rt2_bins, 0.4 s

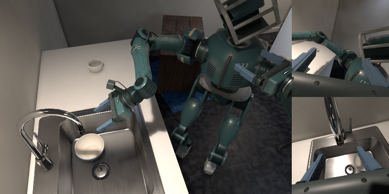R 676 -290 1169, 59 -56 -58, -69 -72 -1, 77. L 342 91 1368, -44 -90 -7, -90 44 3, 110. Camera 986 100 1835, -55 -35 -76, -53 85 0

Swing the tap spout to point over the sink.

0 118 138 134 128 128 128 77 128 128 128 128 128 128 0
